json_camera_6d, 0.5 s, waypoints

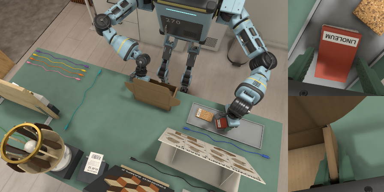R -42 -19 1176, -18 87 45, -93 -31 22, 9. L 449 145 1051, 6 47 88, 2 -88 47, 72. Base. Camera 1913, -6 -47 -88
{"right": {"position": [-0.042, -0.019, 1.176], "rotation": [-0.331, 0.381, -0.863, -0.926, -0.306, 0.220], "gripper": 0.009}, "left": {"position": [0.449, 0.145, 1.051], "rotation": [-0.998, 0.010, 0.063, 0.021, -0.882, 0.472], "gripper": 0.072}, "base": [0.000, 0.000, 0.000]}

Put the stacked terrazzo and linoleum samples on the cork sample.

{"right": {"position": [-0.042, -0.019, 1.177], "rotation": [-0.327, 0.370, -0.870, -0.927, -0.307, 0.217], "gripper": 0.008}, "left": {"position": [0.449, 0.149, 1.058], "rotation": [-0.998, 0.012, 0.060, 0.018, -0.881, 0.473], "gripper": 0.074}, "base": [0.000, 0.000, 0.000]}
